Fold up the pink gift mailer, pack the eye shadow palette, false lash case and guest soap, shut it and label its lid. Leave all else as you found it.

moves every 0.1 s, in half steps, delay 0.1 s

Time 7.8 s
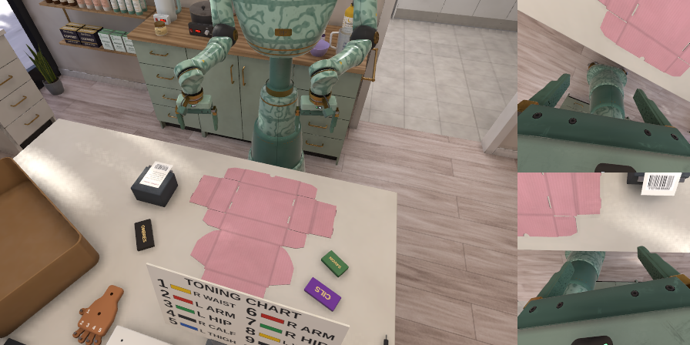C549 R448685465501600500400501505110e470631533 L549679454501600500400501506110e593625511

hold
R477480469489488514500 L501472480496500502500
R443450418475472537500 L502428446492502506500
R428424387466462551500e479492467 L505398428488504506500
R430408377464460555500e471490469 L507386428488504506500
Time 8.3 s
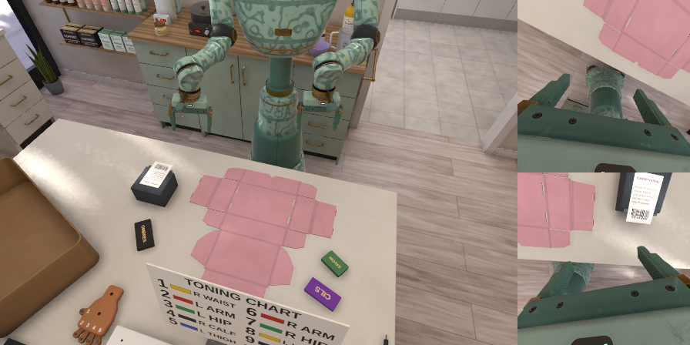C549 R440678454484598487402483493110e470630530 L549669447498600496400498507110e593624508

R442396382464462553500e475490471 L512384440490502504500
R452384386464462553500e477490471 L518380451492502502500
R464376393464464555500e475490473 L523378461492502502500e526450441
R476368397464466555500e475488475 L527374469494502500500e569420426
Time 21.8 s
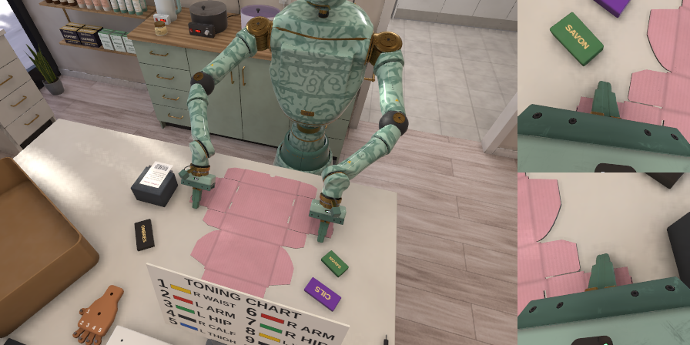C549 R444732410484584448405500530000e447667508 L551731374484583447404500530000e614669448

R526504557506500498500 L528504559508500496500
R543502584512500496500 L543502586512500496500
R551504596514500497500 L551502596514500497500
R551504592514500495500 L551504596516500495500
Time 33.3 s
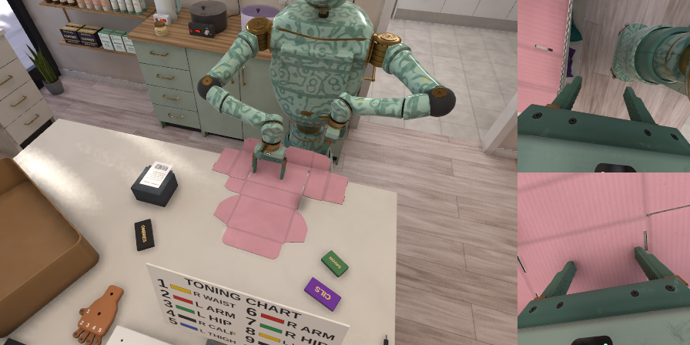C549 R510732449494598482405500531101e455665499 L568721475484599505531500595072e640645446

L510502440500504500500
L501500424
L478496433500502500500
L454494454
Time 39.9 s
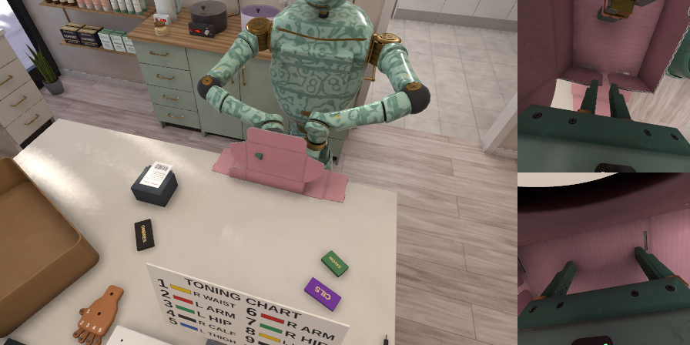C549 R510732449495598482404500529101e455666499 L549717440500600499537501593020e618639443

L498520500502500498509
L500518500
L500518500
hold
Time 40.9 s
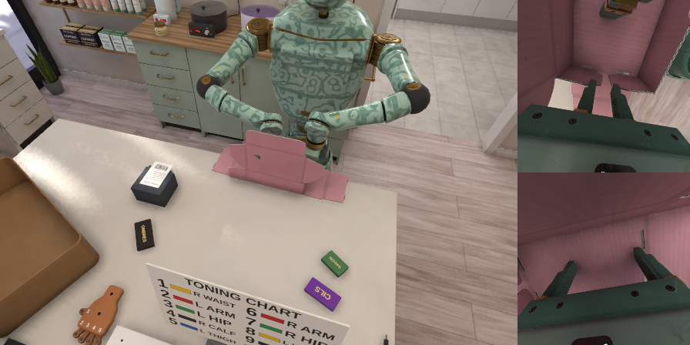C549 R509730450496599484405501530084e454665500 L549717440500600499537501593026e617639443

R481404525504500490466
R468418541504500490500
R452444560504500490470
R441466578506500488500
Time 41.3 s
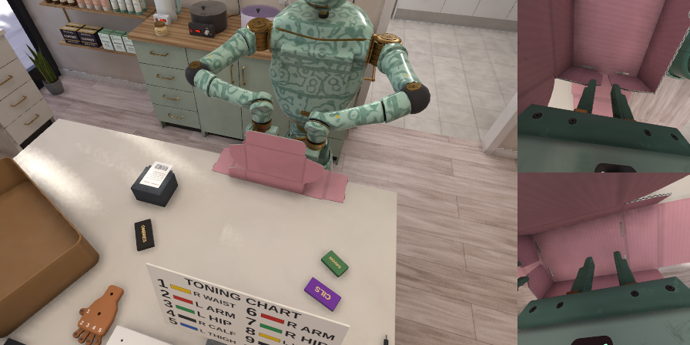C549 R504712457503599486405507530020e444654505 L549717440500600499537501593026e617639443

R441484590506500488495
R458500597506500490500
R478512603506500490500
R494528600506500490500
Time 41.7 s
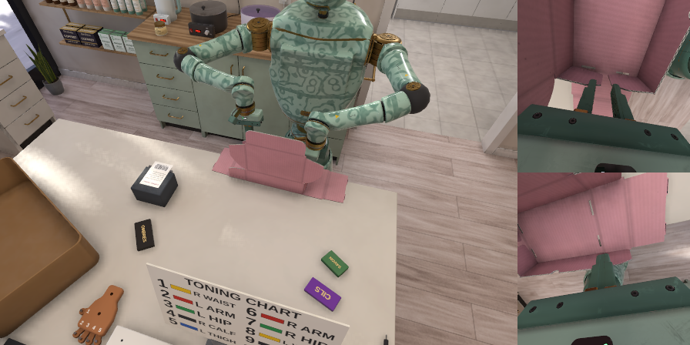C549 R493709476511599489406514530000e431651525 L549717440500600499537501593026e617639443

R503544584506500490500
R507560540506500490500
R504562496504498492500
R479540465
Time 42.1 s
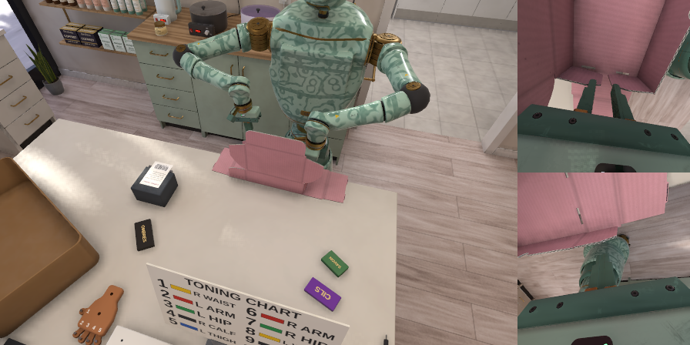C549 R494719490519598492407520531000e427655539 L549717440500600499537501593026e617639443

R458512446502500498500
R470498437
R499498430
R525498429
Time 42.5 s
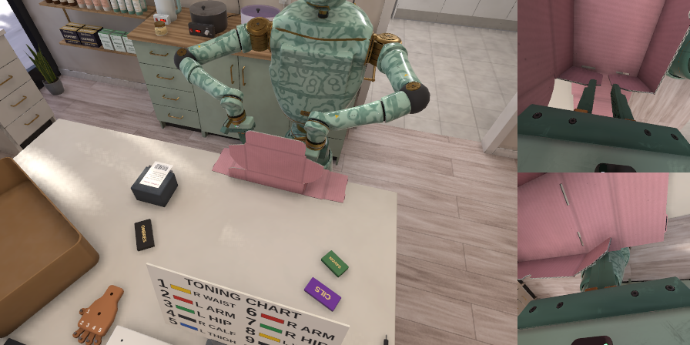C549 R489722478520598494407521531000e428657536 L548717440500600499537501593026e617639443

R540498433
R550500450
R553502468
R552502492
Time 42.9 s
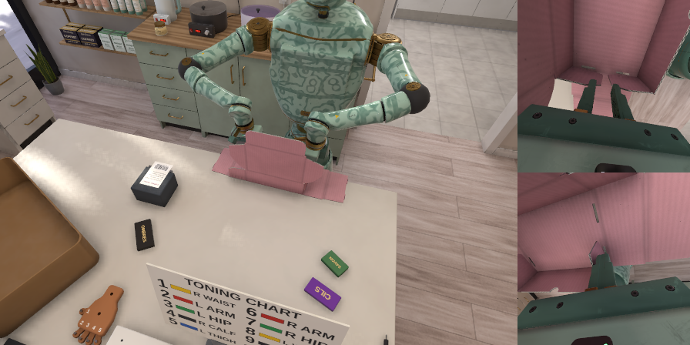C549 R498721466520598494407521531000e435659522 L548717440500600499537501593026e617639443

R550502512
R541502522
R533502523
R519502515
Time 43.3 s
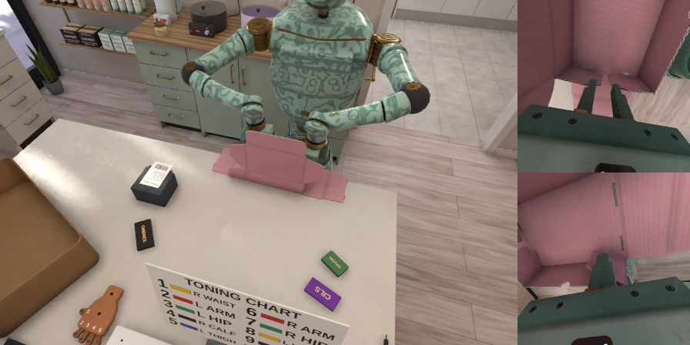C549 R507722469519598493407521531000e438661516 L548717440500600499537501593026e617639443

R502500502
R475494479
R451484462
R439468464496500494500
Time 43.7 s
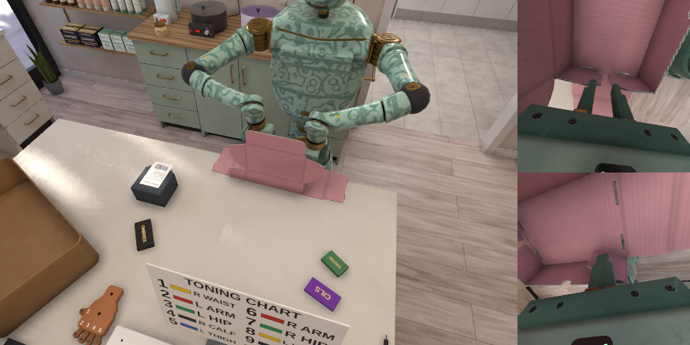C549 R505721468520598493407521531000e438660516 L548717440500600499537501593026e617639443

R435458474491502486500
R419470479483504473500
R405490483477506461500
R395502484474506457500
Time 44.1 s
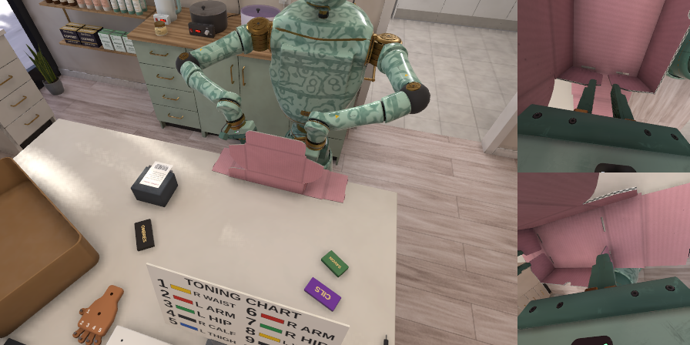C549 R490714462534593484412537530000e432657527 L548717440500600499537501593026e617639443

R397506478470506457500
R408510453470508457500
R427512425473508461500
R443516412483504477500
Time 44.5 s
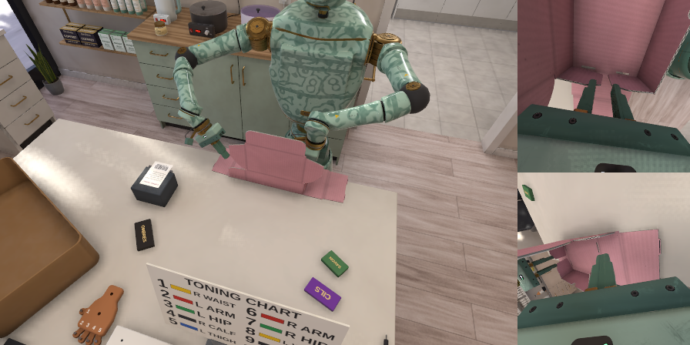C549 R469715454560572465431569524000e427661545 L548717440500600499537501593026e617639443

R467520417
R526522437500500500500
R577526467
R574522515496506508500
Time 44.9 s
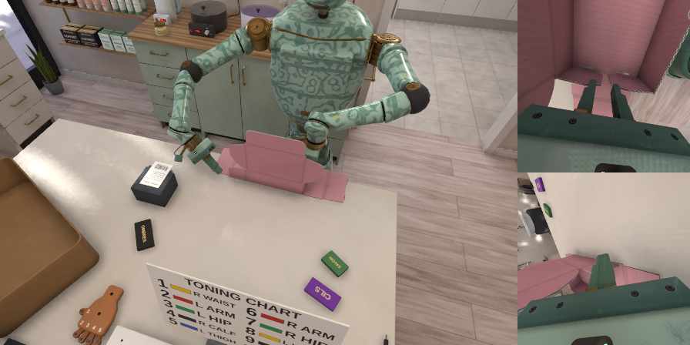C549 R468719439564566461437575521000e433668533 L548717440500600499537501593026e617639443

R546516556493512514500
R538510567493514526500 L502520500
R548504554493516536500
R561500532494514544500
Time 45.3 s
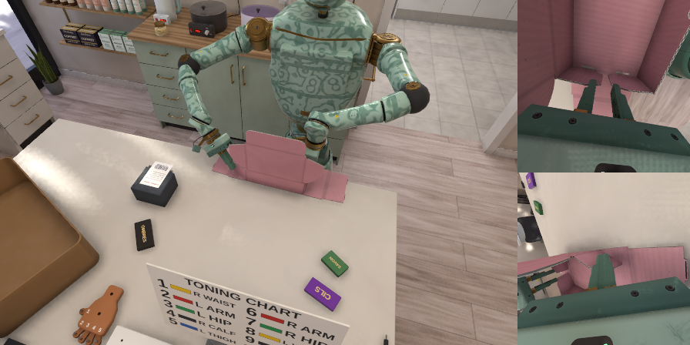C549 R478722450550572452428566524000e430666542 L548717440500600499537501593026e617639443

R565500516498510548500
R562502500500510550500
R562506490502508550500
R551506476502506544500
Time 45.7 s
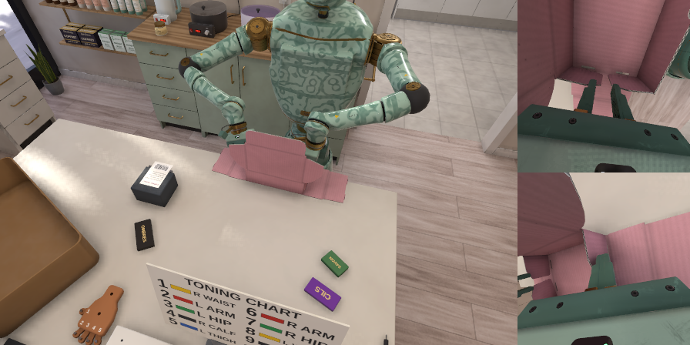C549 R492723454519583448412538529000e431667536 L548717440500600499537501593026e617639443

R535502461501504536500
R520500455501502526500
R512498454503500516500
R505498466502500508500
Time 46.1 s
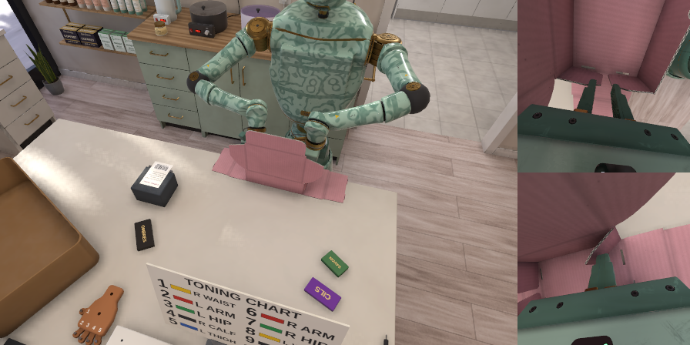C549 R499723446498585448406516531000e441672518 L548717440500600499537501593026e617639443

hold
R493496516
R484488545
R470472555
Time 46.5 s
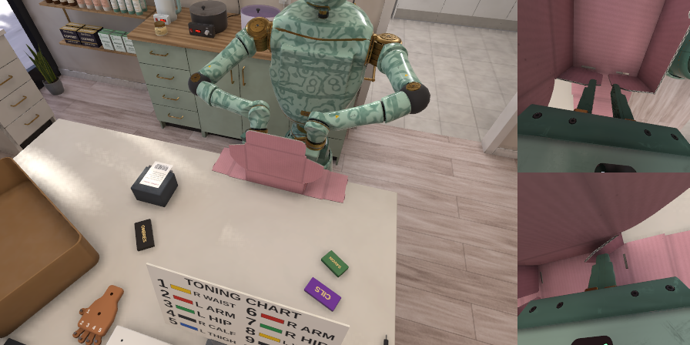C549 R499722446496585448406514531000e443672515 L548717440500600499537501593026e617639443

R456454548
R440464554502500496500
R428492567504498490500e446456608
R419514579505496480500
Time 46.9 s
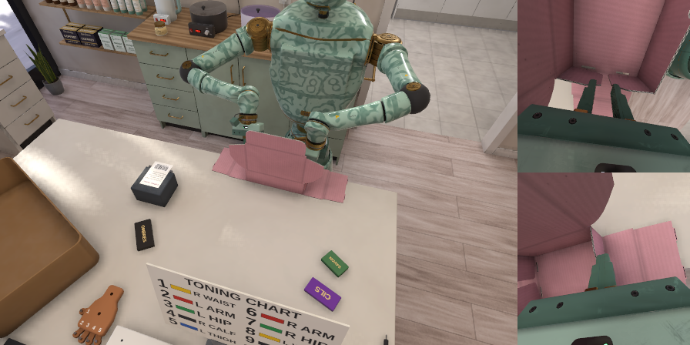C549 R489715459498586449406516531000e434666528 L548717440500600499537501593026e617639443

R421528585507494470500
R427532585507494466500
R425534583505494464500
R431542576505494466500
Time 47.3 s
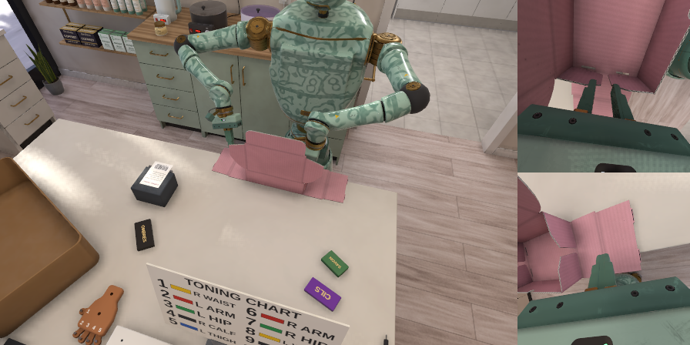C549 R472720477519586453411535528000e425654558 L548717440500600499537501593026e617639443

R438556566505494470500
R457568540503498480500
R482572509
R498552496
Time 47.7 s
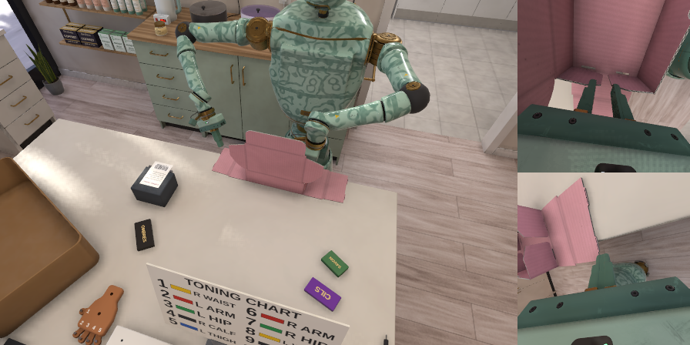C549 R461733488535582455418550528000e426647572 L548717440500600499537501593026e617639443

R502522496
hold
hold
hold
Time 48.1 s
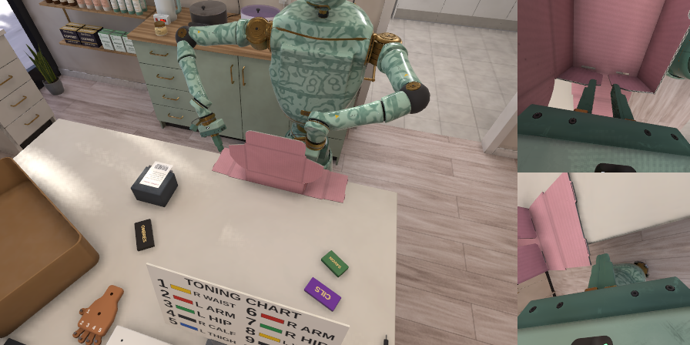C549 R461737488535582455418550527000e426650569 L548717440500600499537501593026e617639443

hold
hold
R498502496
hold
R500500498
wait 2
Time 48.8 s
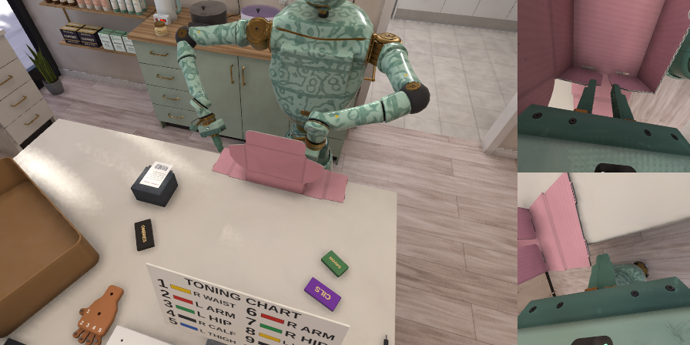C549 R461737488535582455418550527000e426651569 L548717440500600499537501593026e617639443

R511512480
R521516463
R521480469
R517436485
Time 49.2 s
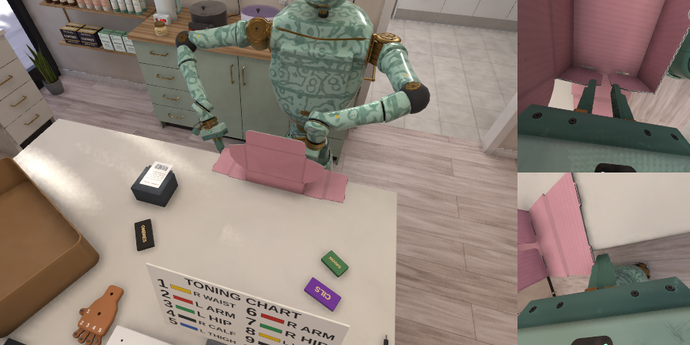C549 R464739483535583456417549527000e426654566 L548717440500600499537501593026e617639443

R526428489 L502520500502500500500
R532446487
R535456485
R537456485500498498520
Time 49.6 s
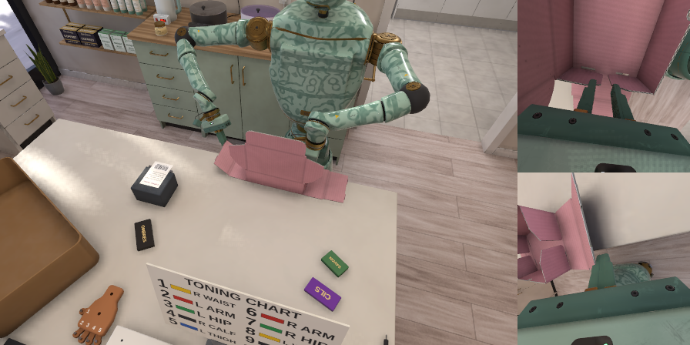C549 R468725482534583456417549528000e425650568 L548717440499600499537501593026e617639443

R545452482504496496500
R553450476510494496540
R563460470512492496500
R569472466512492496508e499520430
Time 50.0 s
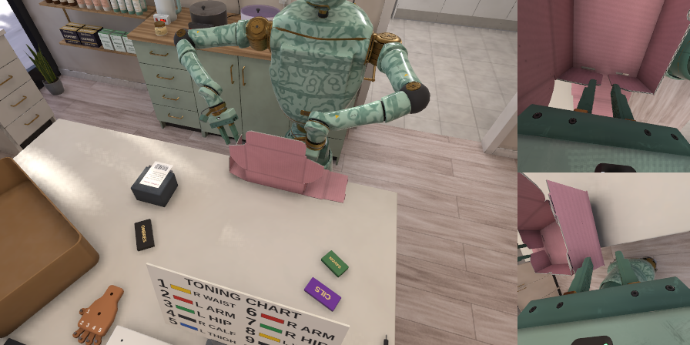C549 R478715478537584460418550527040e425651564 L548717440499600499537501593026e618639443

R575488465512494494500e503520418
R579502465510494494500e511528412
R575516469508496496500e517534423
R565524474506498502494
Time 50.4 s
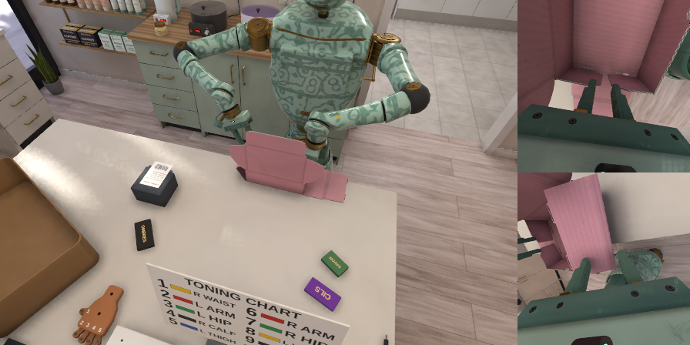C549 R494714472542585470418550527048e426656547 L548717440499600499537501593026e618639443

R539530483509498518500
R514534493513500534484
R500532498514500543500
R498534496514500543506
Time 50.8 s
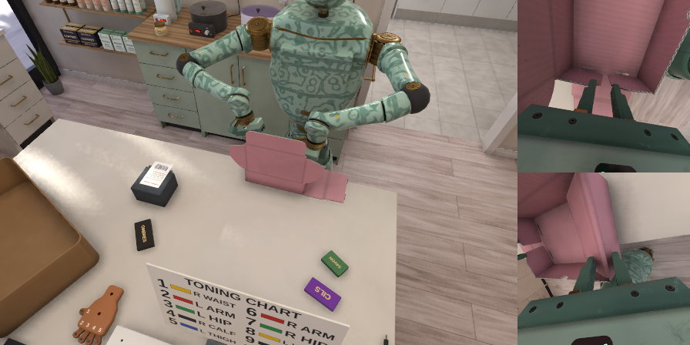C549 R500719469527593476410533529028e431660532 L548717440499600499537501593026e618639443

R493534480507502536500
R489528462497502532507
R488522454493502530500
R488522454491502528500
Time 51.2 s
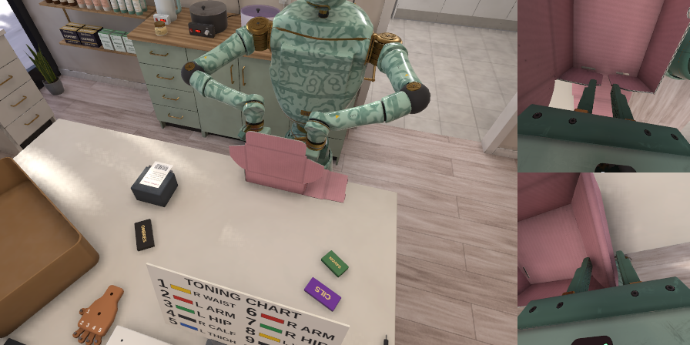C549 R499725464502598479405508530042e438661518 L548717440499600499537501593026e618639443

R486520453491502518500
R484516453494500508500
R482514451494500504500
R484512455494500502482
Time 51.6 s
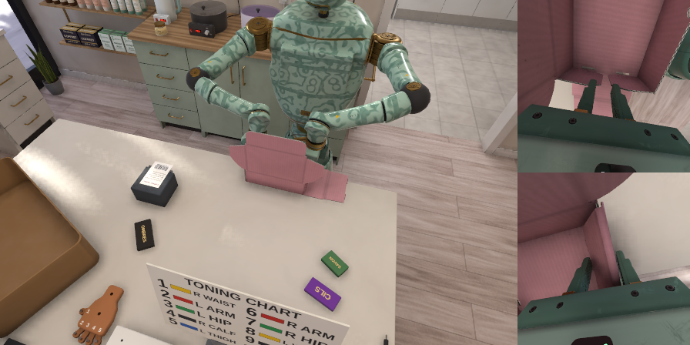C549 R496729454491596473405500531042e443663511 L548717440499600499537501593026e618639443

R483508473
R488504492498500500490
R484504499498502502490
R482504503500502502490
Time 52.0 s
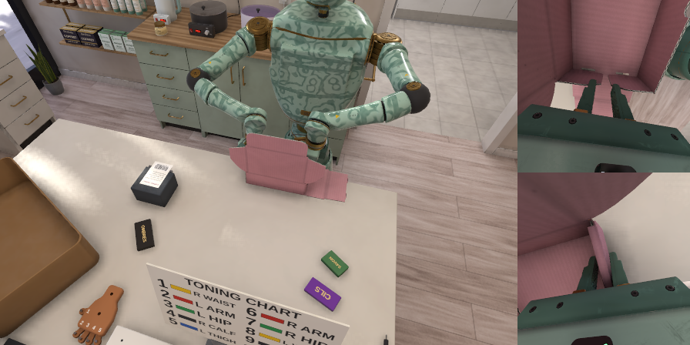C549 R494730450492595471405501531019e443664511 L548717440499600499537501593026e618639443

R486504501500502502491
R492504500502502504494
R494504500502502504495
R494504500502502502495
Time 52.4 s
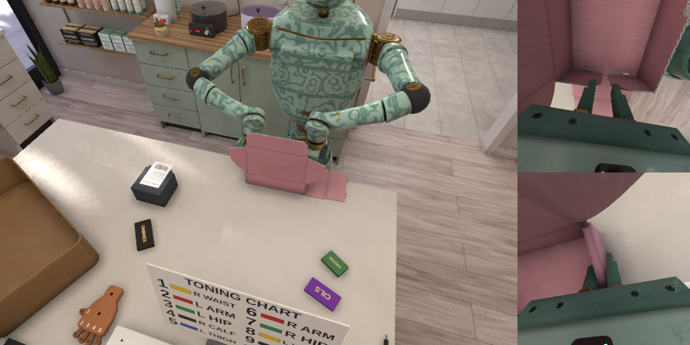C549 R493730450491595470405501530010e442664512 L548717440499600499537501593026e618639443

R494504500502502500495
hold
hold
R492504496488504510508
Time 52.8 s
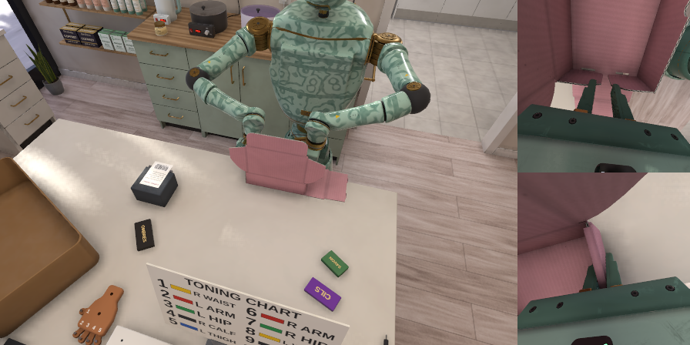C549 R493730450492595470404501529009e442664512 L548717440499600499537501593026e618639443

R490504492473504519500
R490504488465504523508
R492504488465504523508
R492508492477504521508
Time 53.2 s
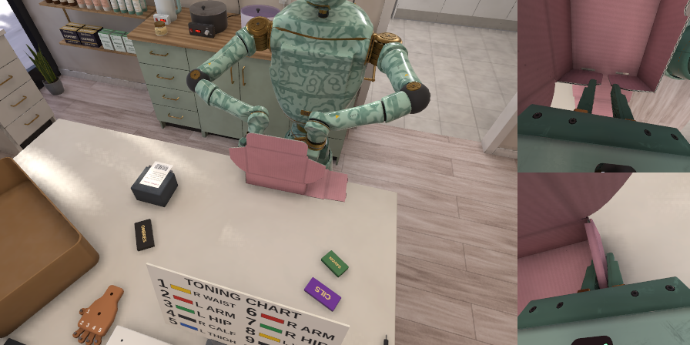C549 R492730449482587453404496529013e442667514 L548717440499600499537501593026e618639443

R494516496489504518500
R494522500496504512508
R496526500
R496526500496504508508
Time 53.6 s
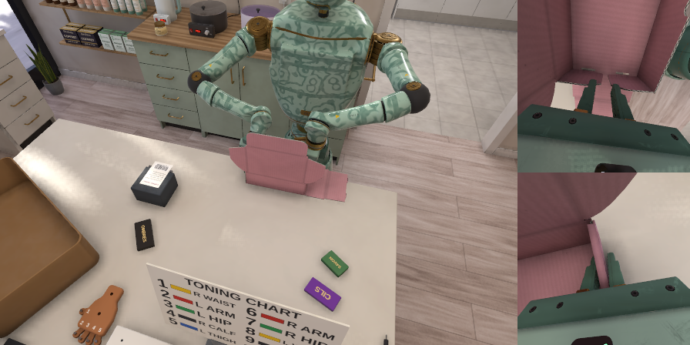C549 R491729448478583449405492529014e443668513 L548717440499600499537501593026e618639443

hold
hold
R498520500494500498490e496506506 L490520504
R500516498492496490500 L480518507
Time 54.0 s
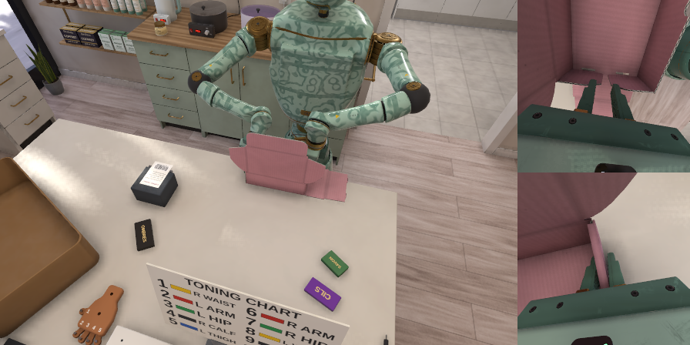C549 R491729448478583449405492529014e443669513 L548717440499600499537501593026e618639443

R500516498492494492500 L482502505
R496516500494500504495 L496486504
R496516500496502506495 L530470501
L560464500500498500496e562468502
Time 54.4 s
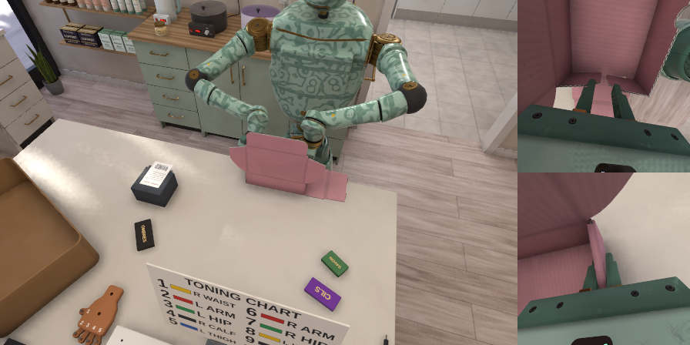C549 R492729448485583447404499527009e441667516 L547715441500600500537500593029e615638443

L576486503504488504500e580478507
L578508505506476508495e590502509
L564518506510460512500e588516513
L548518508513446516496
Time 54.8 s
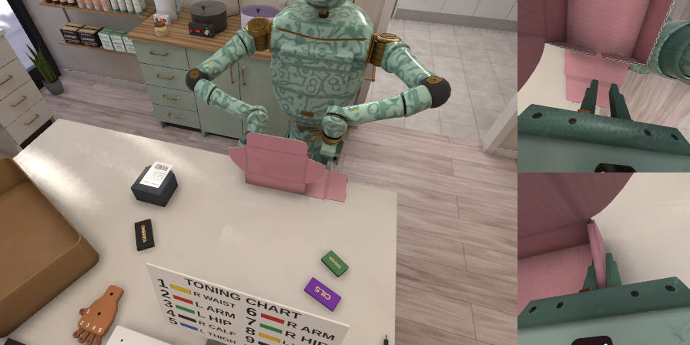C549 R492729448485583447404499527009e441667516 L562713442495600502525499597020e631635445

L540514505515438521500
L540518505515438521496
L540518503515438521500
L540516503515438521497
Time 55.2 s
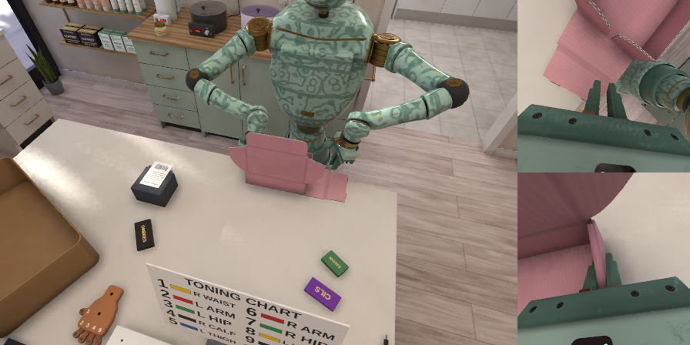C549 R492729448485583447404499527009e441667516 L571716444478597506480490598012e649639450

L540516503515438521500
L540516503513438520500
L540516503513438520500
L540516501515440521491
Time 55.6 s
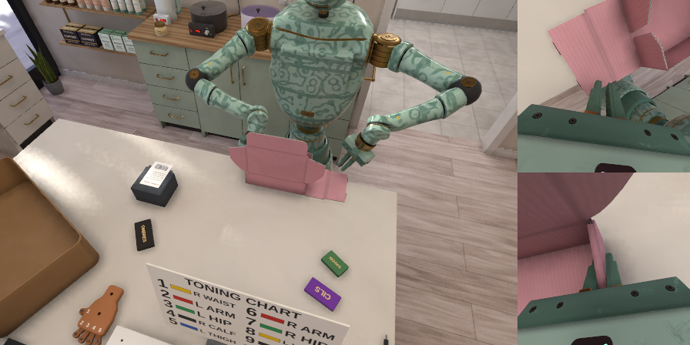C549 R492729448485583447404499527009e441667516 L580720445461592501441474577009e666644460

L540518499515440523500
L538524499513440520500
L532534499513444518500
L524546495511450516500
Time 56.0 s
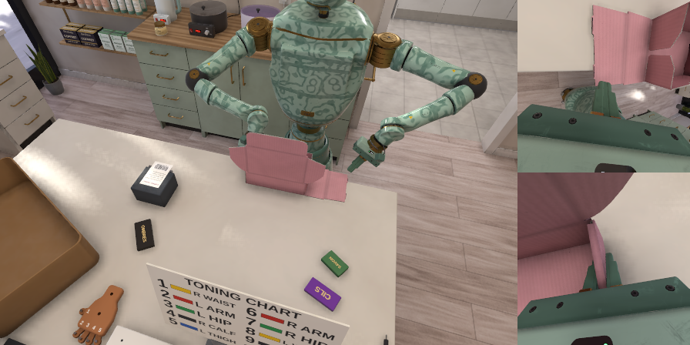C549 R492729448485583447404499527009e441667516 L589724445449585489420457540000e679648472

L510558494506470510500
L498562496502490504500
L496542496e485514483
L498514498
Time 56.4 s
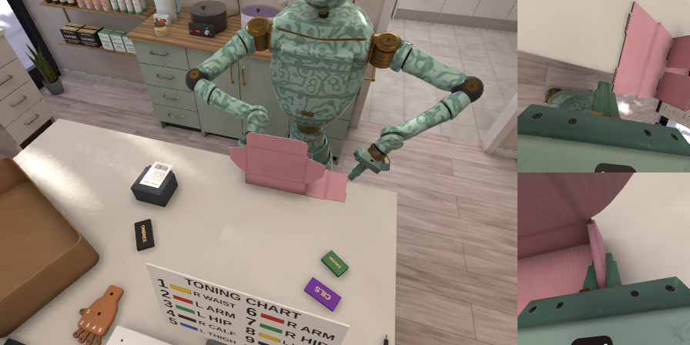C549 R492729448485583447404499527009e441667516 L591736445446582483417450523000e680653474

hold
hold
hold
hold
L484512495
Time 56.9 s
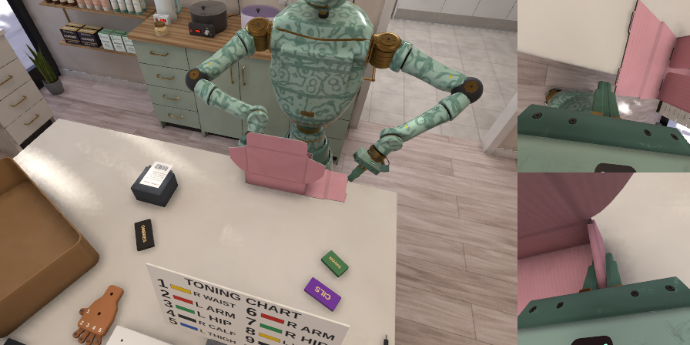C549 R492729448485583447404499527009e441667516 L591737445446582483417450524000e679653473

L470516493
L472480495
L480436499
L476428505
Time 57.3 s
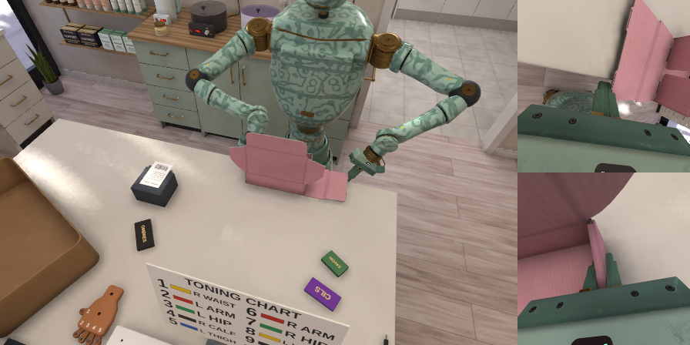C549 R492729448484583447404499527009e441667516 L586735444446582483417450523000e676655471

L470446507
L466454507
L462454507502502500520
L454452508506504498500
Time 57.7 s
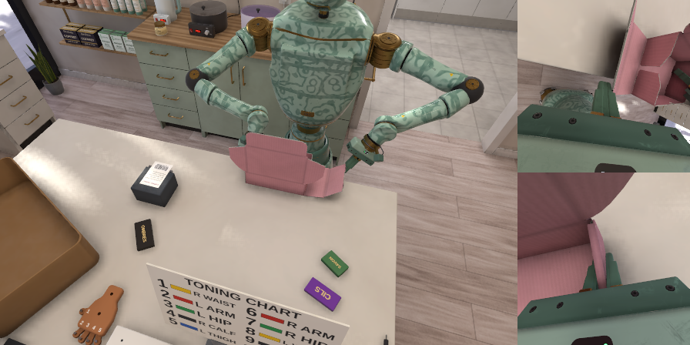C549 R492729448484583447404499527009e441667516 L581723445446582483417450523002e676651470

L444452508510506496522e460476457
L432460510512508496500e446478448
L426472511512508496508e434484446
L419488515512506496500e426494445
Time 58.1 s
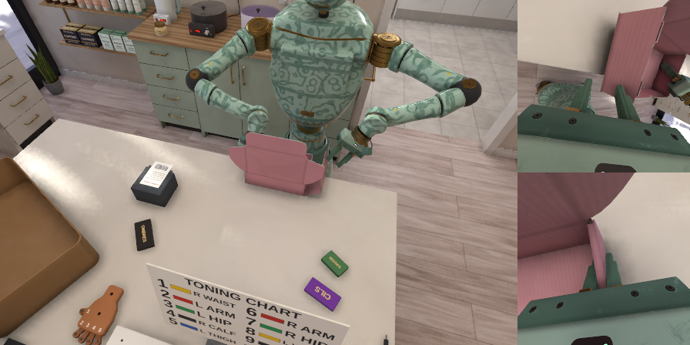C549 R492729448484583447404499528009e441667516 L569713447447584492417450524047e668647462

L415502517510506496500e416500447
L421516517508504498500e420508457
L433524516504502496494
L460530511497502482500
